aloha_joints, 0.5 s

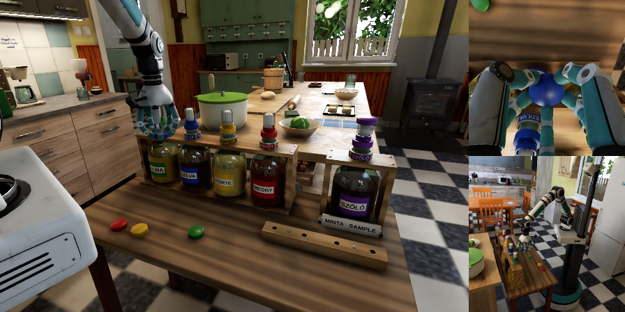R joints -35 27 103 0 49 -22, 496 309 251, 0 1 -100, 55 83 1, 39, tips 0 -28 145, 26 -8 145, 16 22 146, -16 22 146, -26 -8 146. Torso joints 693. Base. Camera 117 -390 491, 65 65 -40, 69 -72 -3
[-0.613, 0.478, 1.798, 0.004, 0.857, -0.377, 0.24, 0.000, -0.028, 0.145, 0.026, -0.008, 0.145, 0.016, 0.022, 0.146, -0.016, 0.022, 0.146, -0.026, -0.008, 0.146, 0.693, 0.000, 0.000, 0.000]

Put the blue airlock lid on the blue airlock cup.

[-0.565, 0.513, 1.488, 0.004, 1.135, -0.424, 0.15, 0.000, 0.011, 0.116, -0.022, 0.007, 0.099, -0.015, -0.021, 0.096, 0.015, -0.020, 0.096, 0.023, 0.008, 0.097, 0.693, 0.000, 0.000, 0.000]
